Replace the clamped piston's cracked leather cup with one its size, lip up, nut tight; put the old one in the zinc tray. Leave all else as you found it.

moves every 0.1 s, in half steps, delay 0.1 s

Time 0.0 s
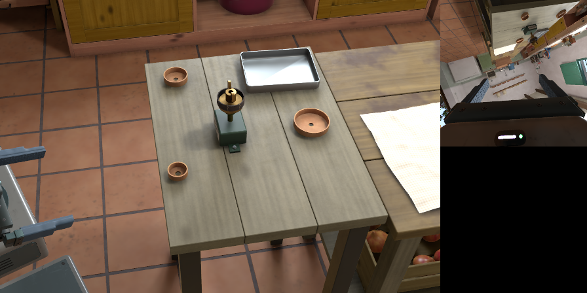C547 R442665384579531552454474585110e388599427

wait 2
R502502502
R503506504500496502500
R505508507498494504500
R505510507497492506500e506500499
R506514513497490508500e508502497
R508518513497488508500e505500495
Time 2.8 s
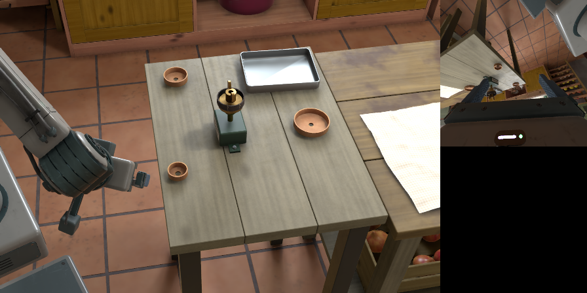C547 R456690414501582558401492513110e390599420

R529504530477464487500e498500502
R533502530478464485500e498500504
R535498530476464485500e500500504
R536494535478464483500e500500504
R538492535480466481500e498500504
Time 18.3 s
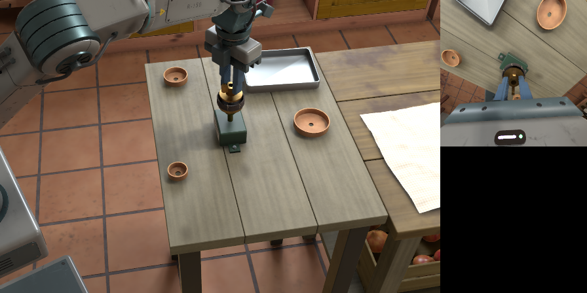C547 R507698479500600500574500432021e442626422

R555494458500522500500
R571506448500532500500
R575526445500536500500
R569546450500536500500
R551568462498536498500e535546494
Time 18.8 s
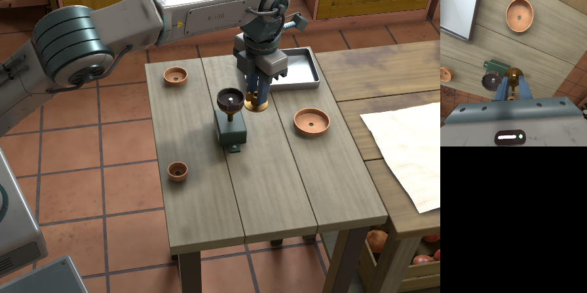C547 R523701467499600500554501416021e450635422

R531584478498536498500
R514586488500532498500
R504578497500528500500
R500564500500522500500
R498550502500514500500
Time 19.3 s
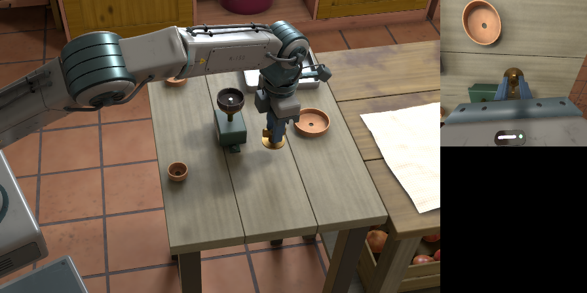C547 R530722463499600500527500404021e455643422

R498534500
R500520500
R500510500
hold
hold
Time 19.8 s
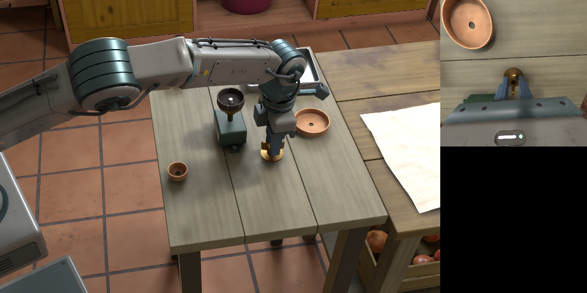C547 R530728463500600500523500403021e456644422

R500500500
hold
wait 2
R500500500500500500525
hold
hold
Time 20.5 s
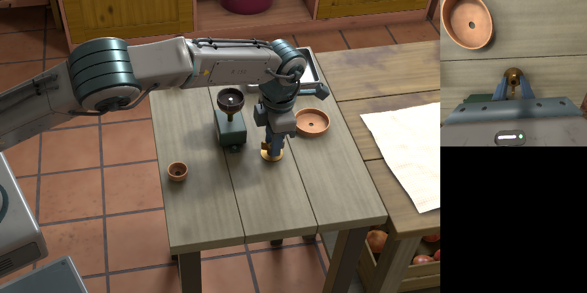C547 R530728463500600500523500403046e456644422

hold
R500494500500500500530
R500482500
R500464500500500498500
R500442500501496492500
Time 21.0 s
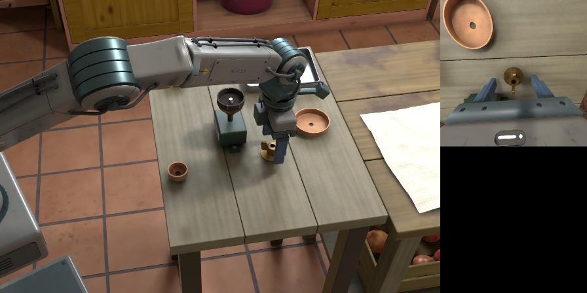C547 R530726463500600500523500403076e455643422

R498424502504494484500
R491406507507490479500
R478404517509488477500
R453422537509488475500e428424481
R436450548507488477500
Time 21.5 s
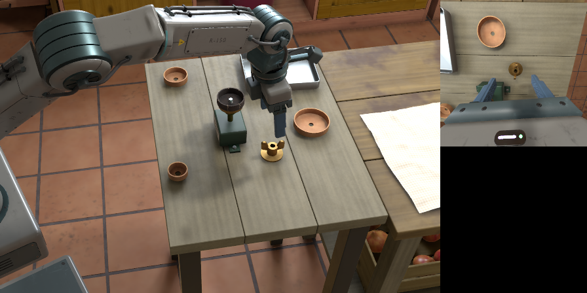C547 R526704466516598506531501405076e441625418

R429476552507488479500
R436494548506490483500
R447504540506494487500
R460506531503496490500
R475510519
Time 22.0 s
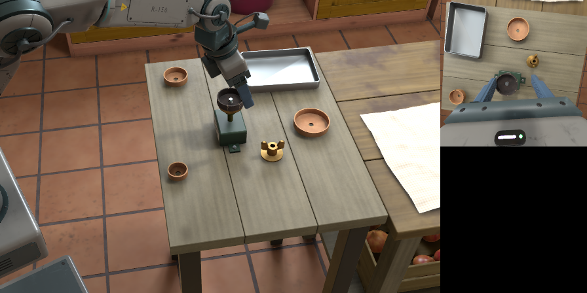C547 R509700478532594514539500408076e426613420

R489510509
hold
hold
hold
R500500500
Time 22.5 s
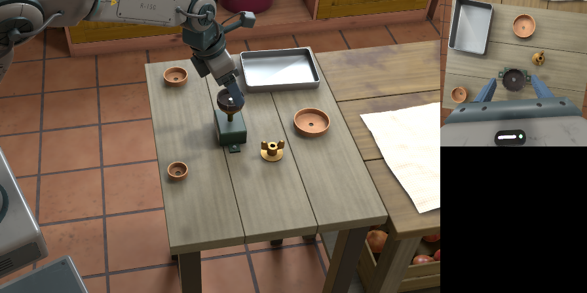C547 R507702480533593514539500408076e425612420

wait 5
R500510500500500500497
R500522500500500500496
R500528500
R500526500500500500497
R500520500
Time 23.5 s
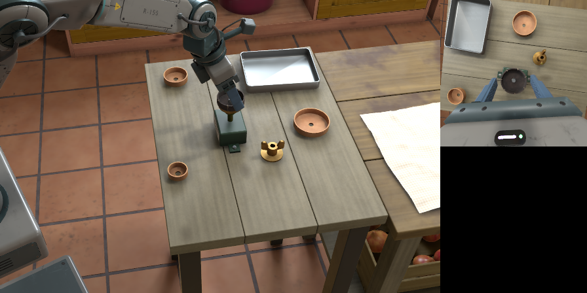C547 R507706480533593514539500408069e426613421

R500512500500500500497
R500506500
R500504500500500500497
hold
R500500500500500500497
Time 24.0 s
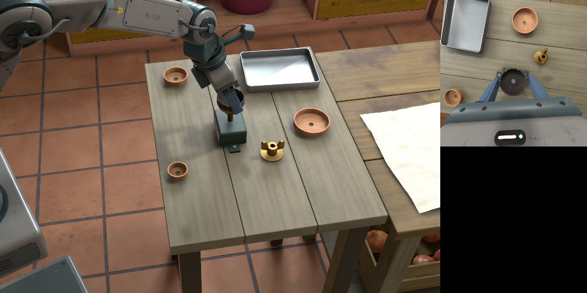C547 R507709480533593514539500408063e428614421

hold
R500498500500500500497
hold
R500500500500500500497
hold
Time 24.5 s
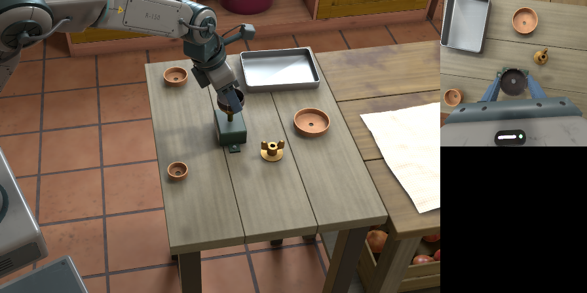C547 R507709480533593514539500408056e428614421

hold
R500494500
R500486500500500500497
R500476500500500500496
R502470502500500500509
R510476517500498500497
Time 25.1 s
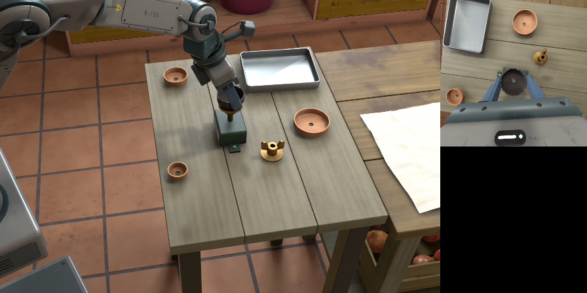C547 R507705480533593514539500408054e426613421

R520488537500496500509
R533506560500494500500e546532522
R541518578500492500509
R546524586500490500500
R547524590500490498500
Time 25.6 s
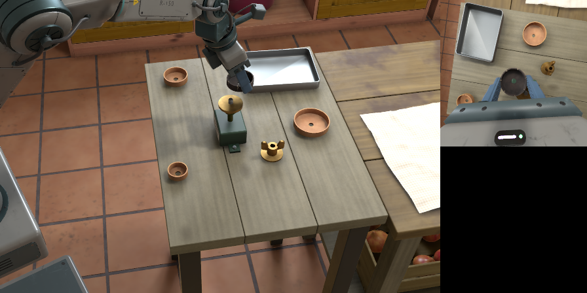C547 R515705494532594515544500410054e438622429

R547524590500490498500
R547524590502490500500
R548526588502490500500
R544528584500492498500
R537528573500492498500
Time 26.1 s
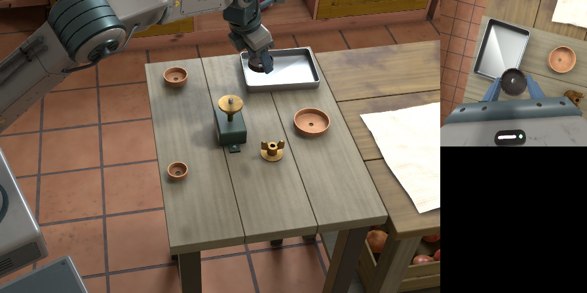C547 R527712518530594519552501415054e451641447

R531530560500492498500
R523534539
R515536526500498498500
R506526513
R502518502
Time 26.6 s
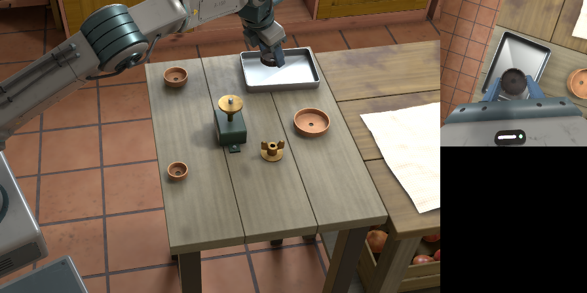C547 R533721531530593520556500417054e455654457

R500510498
hold
R500500500
hold
hold
R500512500e507510495
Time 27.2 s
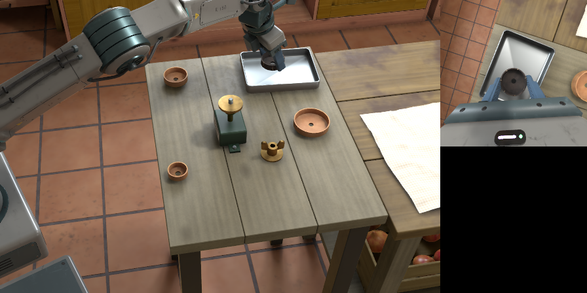C547 R534722531530593520556500417054e455654457

R500526500
R500534500
R498532500
R498524500
R500516500
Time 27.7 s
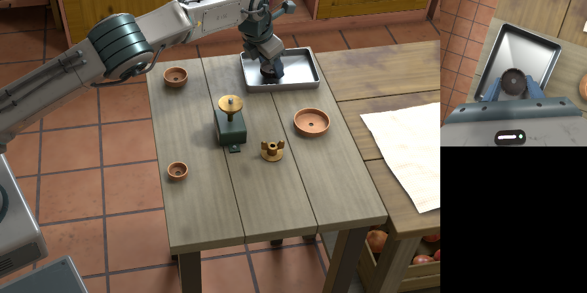C547 R533730531530593520556500417054e457658456

R500508500
hold
hold
R500500500
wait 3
R500500500500500500515
hold
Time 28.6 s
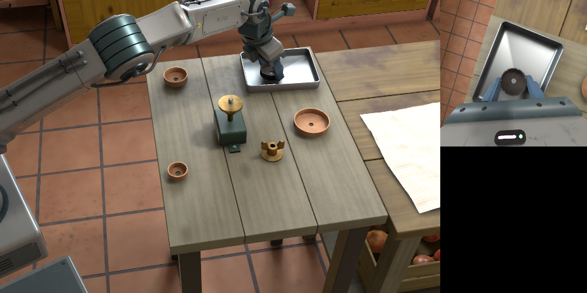C547 R533730531530593520556500417057e457658456

hold
hold
R500496500
R500486500
R496470500500498502500
R486456498
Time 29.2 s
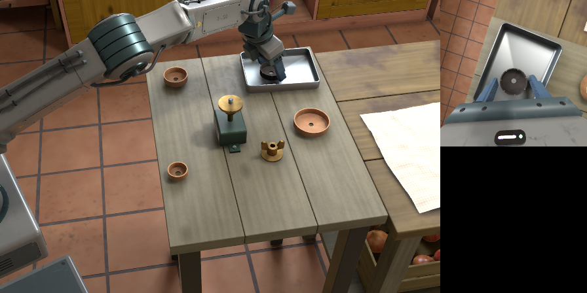C547 R533727531529593520556500417069e456657456

R468456496500496502500
R436468494498492502500
R410484493498490502500
R396494491498490504500
R395500489498490504500e466436468
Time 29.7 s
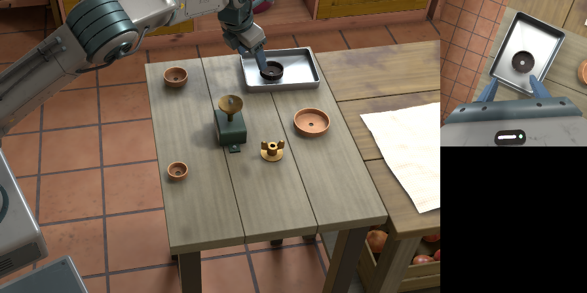C547 R515720529527594521562500421069e449640449

R394502491498488504500
R394504493498488504507
R396504493498490504500
R404502492498490504500
R416502494498492504500
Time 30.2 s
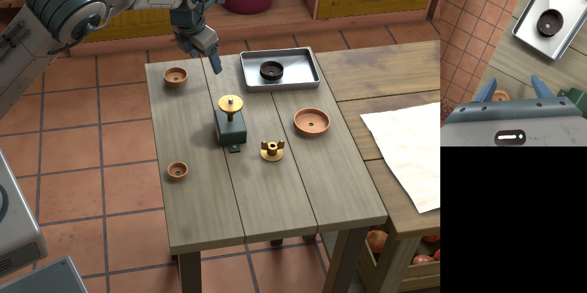C547 R487721527522595521569500428076e438626444

R428504495500494504500
R442508497500496502500e483484494
R458508495500496502500e488490497
R476512497e494496501
R488510501e500500504
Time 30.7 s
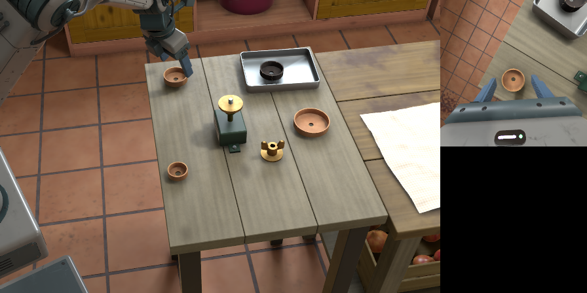C547 R474723525520596522572501431076e433621444

R496506500e502502502
Re502502500
hold
hold
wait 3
R502512500500500500497
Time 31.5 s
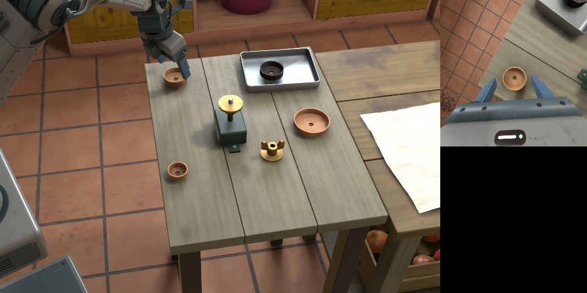C547 R473724525520596522572501431076e433621444

R502524500500500500496
R502530498
R502526498500500500497
R500520498
R500512500500500500497
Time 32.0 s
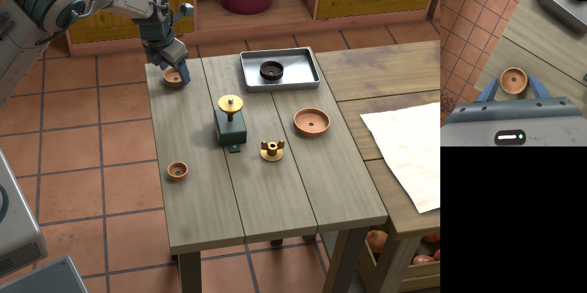C547 R474730525520596521572501431069e435624446

R500506500
R500504500500500500497
hold
R500500500500500500497
hold
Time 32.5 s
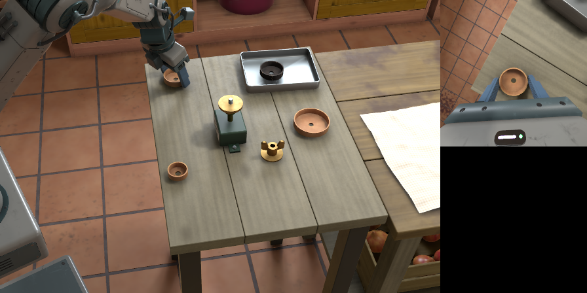C547 R474732525520596521572501431063e436624446

R500500500500500500497
hold
R500500500500500500497
hold
hold
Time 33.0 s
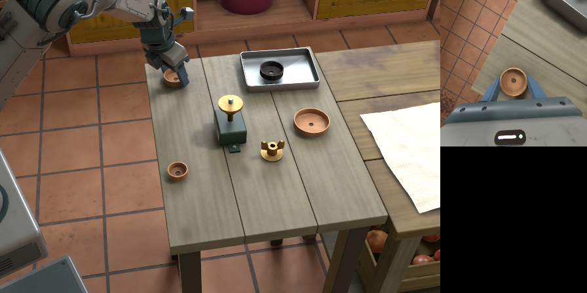C547 R474732525520596521572501431056e436624446

R500486500500502500497
R500470498500504500500
R507450491500508500500
R517440478500512500500
R532440456500516500500
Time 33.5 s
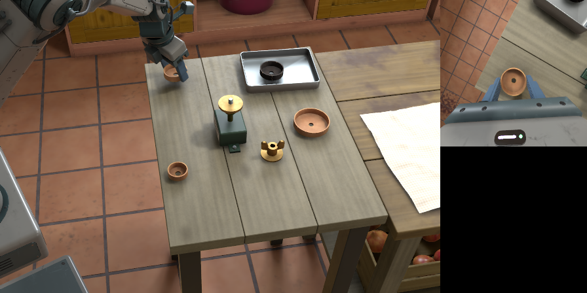C547 R475724524521596520569501428054e432620443

R546446437500518500500e486478452
R554456424500518500500e490482450
R556462420500518500500e489486454
R556464420500520500500e489488458
R556466422500520500500e491492463
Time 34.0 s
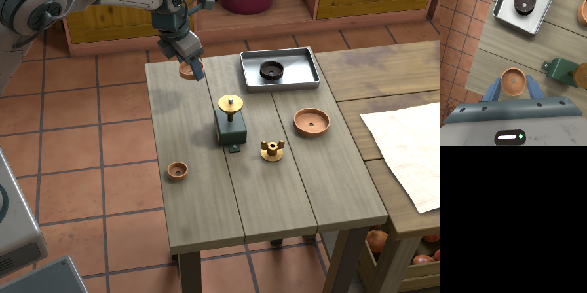C547 R488711506524596517556501417054e429615430

R556468422498518500500e492492467
R553470426498518500500e496494469
R547474433500516500500
R541480443500512500500
R534486452500508500500
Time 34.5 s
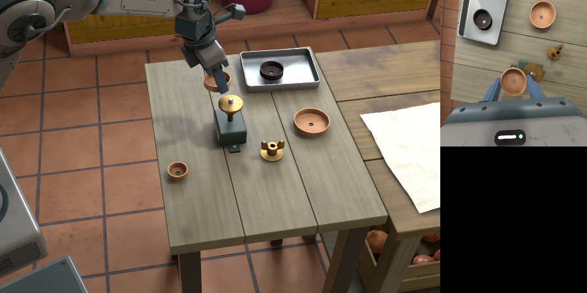C547 R502703486526596513542501409054e427614423

R527494463500506500500
R517504478
R507512491
hold
hold
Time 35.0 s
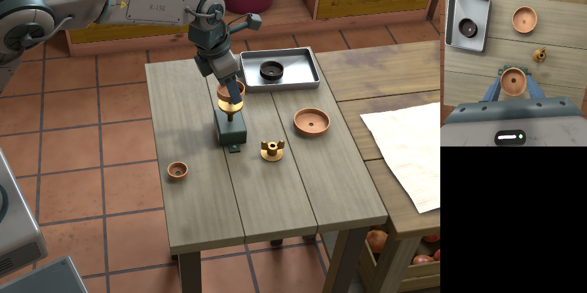C547 R507704480526596512539501408054e429615421

hold
R500500500
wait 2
R500502500
R500506500
R500510500
R500512500
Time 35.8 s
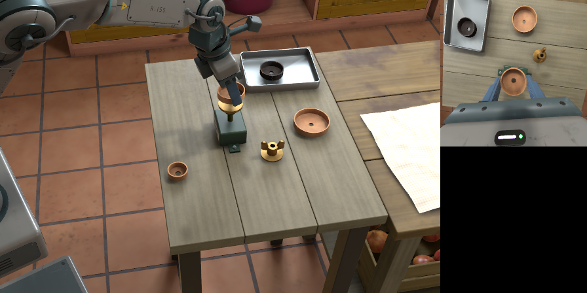C547 R507704480526596512539501408054e429615421

R500512500
R500512500
R500512500
R500510500
R500510500
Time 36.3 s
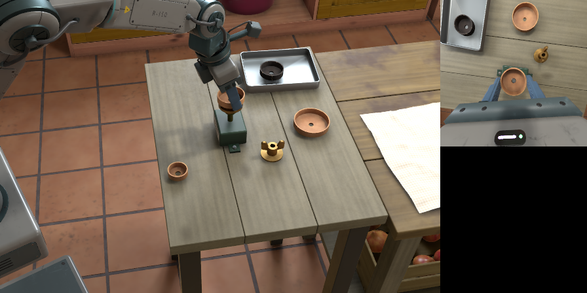C547 R507708480526596512539501408054e430616421

R500508500
hold
hold
R500502500500500500516
hold
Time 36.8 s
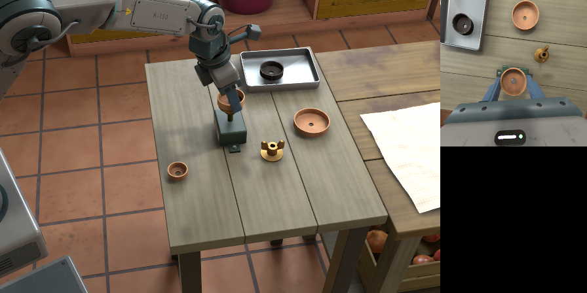C547 R507709480526596512539500408066e430616421

hold
hold
R500492500
R500478500
R500464500
R500456500
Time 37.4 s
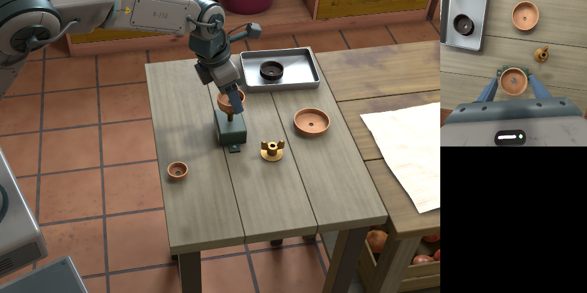C547 R507706480526596512539501408070e429615421

R511464491500502502500
R529482477497508506500
R549502462496514514500e543534491
R566510452496518518500e563552492
R573522445496522520497
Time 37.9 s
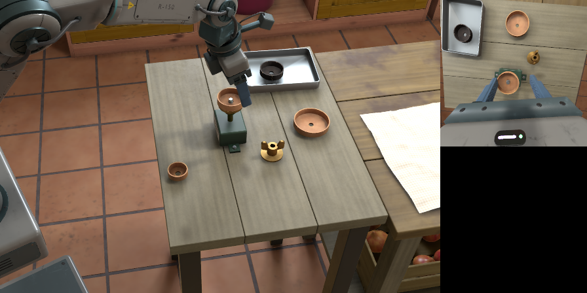C547 R515701474521597508532501405070e436620420

R569536446493524521500
R555548458494522519497
R535558474496518518500
R518558486496514514497
R507552495497512510500
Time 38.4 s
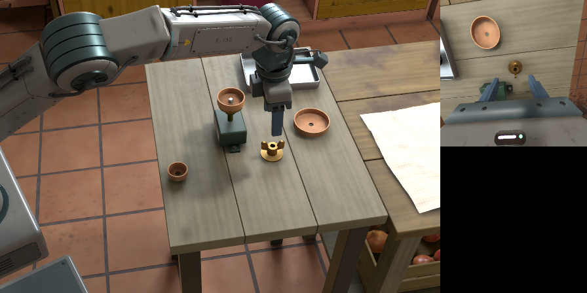C547 R529712463503600501513501401061e452637423

R500540500498508504497
R498526500
R498514500500500500497
R500506500
R500502500500500500497
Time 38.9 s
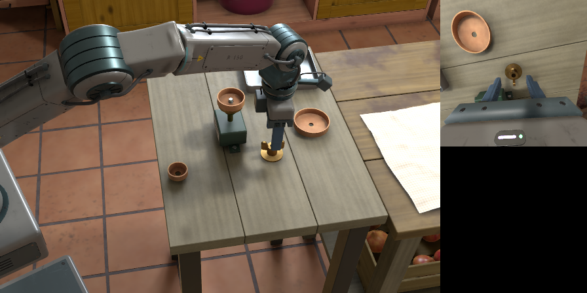C547 R529720463500600500509500400055e454640424

hold
hold
hold
R500512500
R500526500
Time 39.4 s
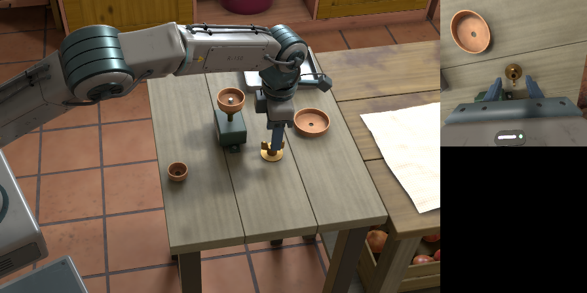C547 R530721463500600500509500400052e454641424

R498532500
R498528500
R500522498
R500516500e507510495
R500508500
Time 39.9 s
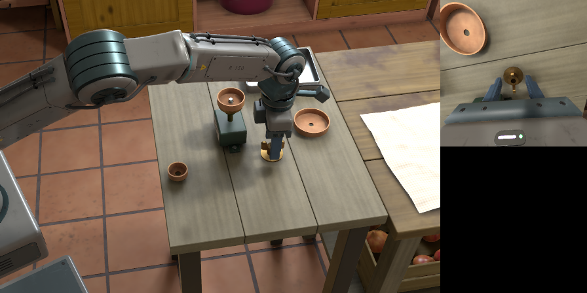C547 R529728463500600500509500400052e455643423

hold
hold
R500500500500500500466
hold
hold
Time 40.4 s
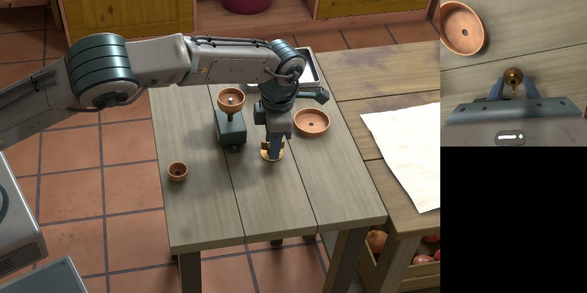C547 R529728463500600500508500400022e456643423

hold
hold
R500500502500500500495
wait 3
R500488500500496500500
R500474500500490500500
